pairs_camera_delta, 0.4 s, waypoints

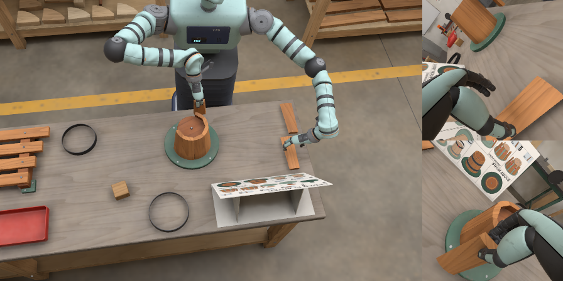R -50 -168 1607, -1 33 95, 13 94 -32, 11, tips 14 27 104, 17 50 105, 4 50 106. L 364 26 1674, -6 45 89, 99 -10 12, 61, tips 13 -3 105, 18 -76 105, 3 -76 105. Base. Camera 2381, 4 -45 -89

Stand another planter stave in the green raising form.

R: position x=-43 y=+26 z=+5 rotation rx=-6.0 ry=-2.4 rz=-0.1 grip=-11 thumb thumb_x=+0 thumb_y=+17 thumb_z=-6 index index_x=+0 index_y=-11 index_z=-4 middle middle_x=+0 middle_y=-5 middle_z=-2 | L: position x=-1 y=+0 z=+0 rotation rx=+0.0 ry=+0.1 rz=+0.0 grip=-1 thumb thumb_x=+0 thumb_y=+0 thumb_z=+0 index index_x=+0 index_y=+0 index_z=+0 middle middle_x=+0 middle_y=+0 middle_z=+0 | base forward=+0 left=+0 turn_left=+0.0
